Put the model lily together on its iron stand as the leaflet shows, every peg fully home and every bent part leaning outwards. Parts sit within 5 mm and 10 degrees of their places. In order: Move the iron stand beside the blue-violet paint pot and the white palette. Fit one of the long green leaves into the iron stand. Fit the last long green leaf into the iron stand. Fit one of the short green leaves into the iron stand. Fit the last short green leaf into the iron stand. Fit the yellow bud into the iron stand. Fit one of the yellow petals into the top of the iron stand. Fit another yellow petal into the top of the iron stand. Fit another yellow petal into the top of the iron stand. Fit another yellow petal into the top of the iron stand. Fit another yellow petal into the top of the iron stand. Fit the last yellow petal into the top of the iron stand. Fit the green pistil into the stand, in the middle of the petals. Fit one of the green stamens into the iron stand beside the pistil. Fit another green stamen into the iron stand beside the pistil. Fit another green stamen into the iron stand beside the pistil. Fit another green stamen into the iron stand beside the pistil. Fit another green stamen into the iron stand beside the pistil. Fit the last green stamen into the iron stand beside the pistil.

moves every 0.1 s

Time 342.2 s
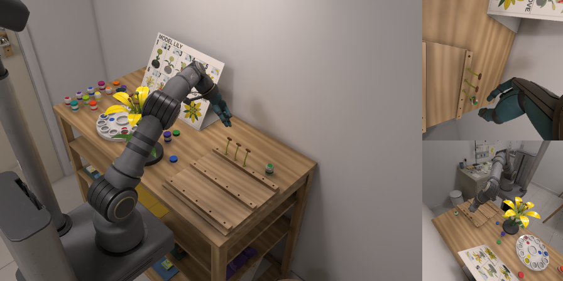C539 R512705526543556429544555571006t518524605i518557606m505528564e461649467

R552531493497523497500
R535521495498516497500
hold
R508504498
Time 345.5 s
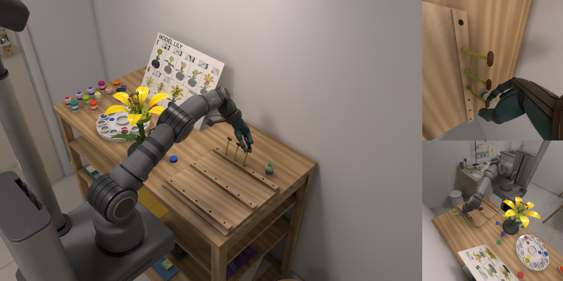C539 R527726517528554421559556559006t518524605i518557606m505528564e468662471

Rt499504500i500498500
Rt500509499i500495499
Rt500509498i500495499
Rt501509498i500495499
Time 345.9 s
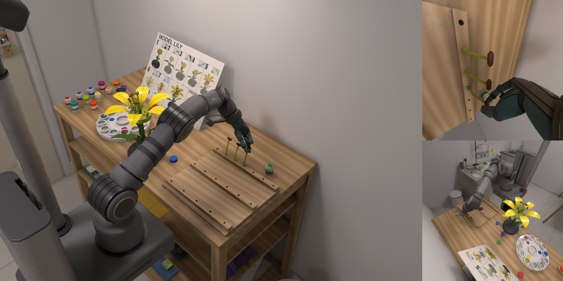C539 R527726517528554421559556559000t518532604i518552605m505528564e468662471

Rt501509498i500495499
Rt501509497i500495498
Rt501509497
Rt502510496
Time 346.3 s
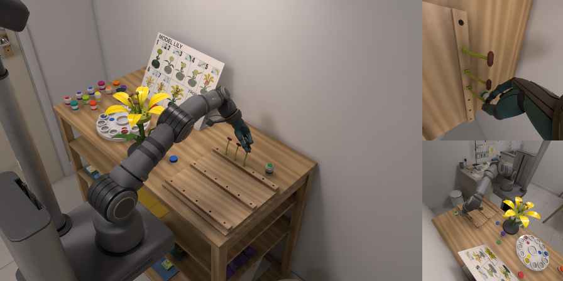C539 R527726517528554421559556559000t518535604i519552605m505528564e468662471

hold
Rt502510496
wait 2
R499491498502500499500
R497482497503500497500
R493469499504499497500
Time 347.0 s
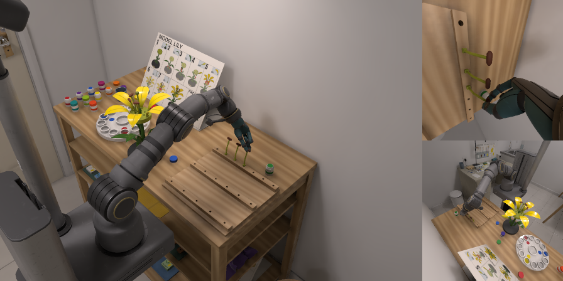C539 R527724517529555422559554560000t519537603i519554605m505528564e468660470

R486461501503497498500
R472455506502494499500e487470487
R459452510501491499500
R446451514500489500500
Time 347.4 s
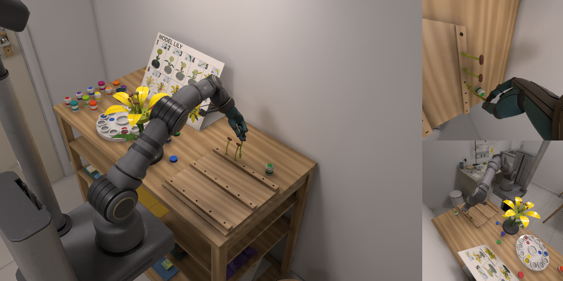C539 R520712519534556425557551564000t520537603i519554605m505528564e464650466

R438450517500487500500
R434450518500486500500
R432449518500485500500
R432449518500485500500
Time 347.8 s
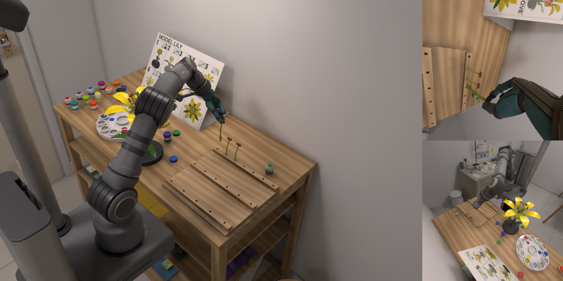C539 R500696525545556431547551572000t520537603i519554605m505528564e455641462

R431449518500485500500
R432450518501485500500
R432450518501485500500
R432450518501485500500
